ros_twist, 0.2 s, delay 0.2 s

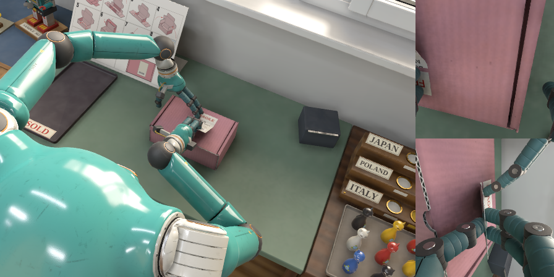R 524 -23 874, 90 1 -44, 44 0 90, 0, tips 0 -6 144, 12 6 147, -12 7 146. L 607 76 829, 4 -27 -96, 0 96 -27, 126, tips 0 75 145, 12 -78 145, -12 -78 145. Base. Camera -273 -330 1861, 61 20 -77, 44 -89 11

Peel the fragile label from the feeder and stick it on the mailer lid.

right_twist: {linear: {x: 0.000, y: 0.000, z: 0.000}, angular: {x: 0.00, y: 0.00, z: 0.00}}
right_gripper: {position: 0.000}
right_thumb: {thumb_x: 0.000, thumb_y: -0.047, thumb_z: 0.028}
right_index: {index_x: 0.000, index_y: 0.051, index_z: 0.027}
right_middle: {middle_x: 0.000, middle_y: 0.039, middle_z: 0.019}
left_twist: {linear: {x: 0.002, y: -0.002, z: -0.003}, angular: {x: 0.00, y: 0.00, z: 0.00}}
left_gripper: {position: 0.120}
left_thumb: {thumb_x: 0.000, thumb_y: 0.000, thumb_z: 0.000}
left_index: {index_x: 0.000, index_y: 0.013, index_z: 0.003}
left_middle: {middle_x: 0.000, middle_y: 0.017, middle_z: 0.004}
cmd_vel: {linear: {x: 0.000, y: 0.000}, angular: {z: 0.00}}
